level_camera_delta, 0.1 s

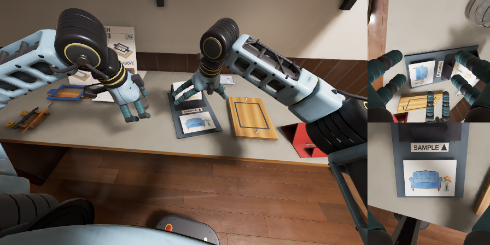R 59 320 391, -9 96 28, 98 3 22, 112, tips 19 -94 113, 19 95 113, -19 92 115, -19 -94 113. L -135 288 310, 12 94 32, -24 -29 93, 64, tips 19 40 124, 19 -40 123, -19 -40 124, -19 40 123. Base. Head 13 50. Camera 469, 0 76 64, 100 0 0

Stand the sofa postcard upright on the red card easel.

R500532502490500497500t500506504i500494504m500495503r500506504 L500500500500500500499t500500500i500500500m500500500r500500500 B500500500
